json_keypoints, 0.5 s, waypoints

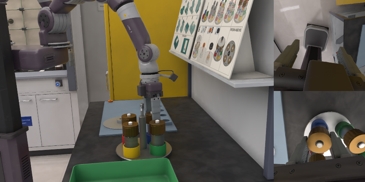R -66 -631 115, -6 -5 -100, -78 -62 8, 51. L 411 4 232, 0 0 -100, 0 -100 0, 94. Base. Camera -1024 -873 442, 93 29 -23, 29 -96 -4
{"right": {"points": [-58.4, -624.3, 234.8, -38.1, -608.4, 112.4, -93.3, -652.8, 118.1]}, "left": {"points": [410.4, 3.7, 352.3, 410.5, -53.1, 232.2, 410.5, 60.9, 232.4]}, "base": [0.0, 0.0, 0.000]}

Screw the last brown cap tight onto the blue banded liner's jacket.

{"right": {"points": [-70.5, -634.9, 233.9, -37.8, -610.3, 113.9, -102.7, -660.4, 113.9]}, "left": {"points": [412.2, 3.7, 351.7, 412.1, -53.0, 231.6, 412.1, 61.0, 231.8]}, "base": [0.3, 0.1, 0.001]}
